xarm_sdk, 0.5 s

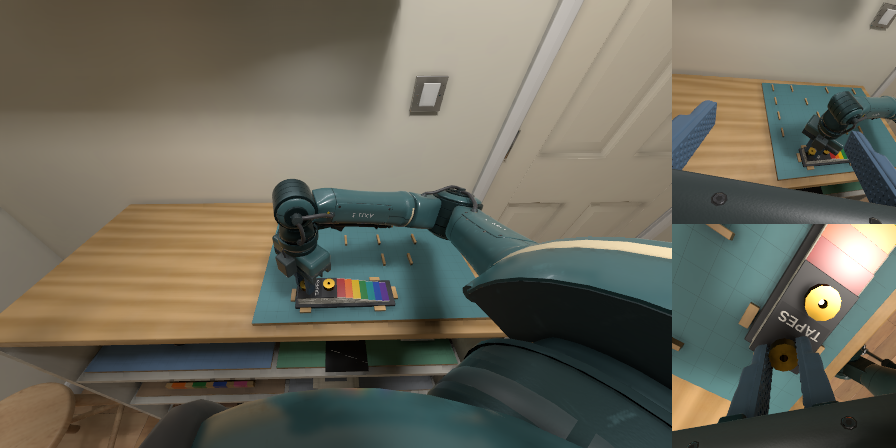R 381 -134 60, 1 0 -100, -96 -28 -1, 22. L 345 134 422, 63 -66 -41, -72 -70 3, 110. Base. Head -31 40. Camera 103 -44 466, 66 -39 -64, -51 -86 0
right.set_servo_cartesian([381.5, -133.8, 59.7, -179.6, -0.4, -73.5])
right.set_gripper_position(169)
left.set_servo_cartesian([344.5, 133.5, 421.8, 175.6, -65.8, -41.9])
left.set_gripper_position(850)
base.move(0.0, 0.0, 0.0)
head.move(-30.8, 40.0)

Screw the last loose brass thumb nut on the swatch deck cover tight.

right.set_servo_cartesian([381.5, -133.8, 59.7, -179.6, -0.4, -76.4])
right.set_gripper_position(285)
left.set_servo_cartesian([344.3, 133.6, 421.9, 175.6, -65.8, -41.9])
head.move(-30.6, 40.0)
